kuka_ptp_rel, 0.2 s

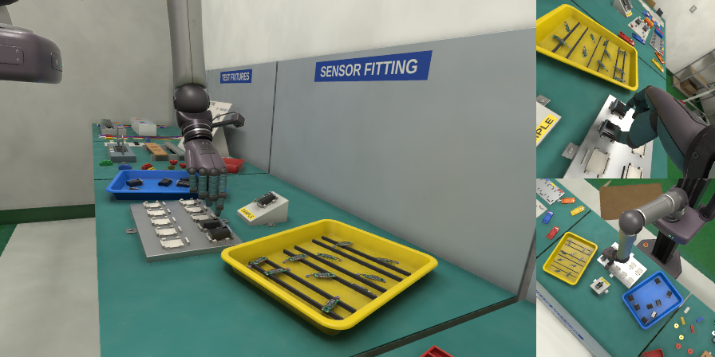R joints 4 65 -3 110 90 -34 -5, 428 -157 873, 3 0 -100, -1 -100 0, 26, tips 15 18 124, 15 75 126, 6 44 74, -10 41 64, -22 39 59. Torso joints 864. Base. Camera 208 -797 1096, 46 86 -23, 89 -46 7

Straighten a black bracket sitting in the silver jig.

PTP_REL {A1 2.43, A2 1.05, A3 -2.04, A4 1.08, A5 -12.46, A6 1.42, A7 10.81}
GRIP(27.1)
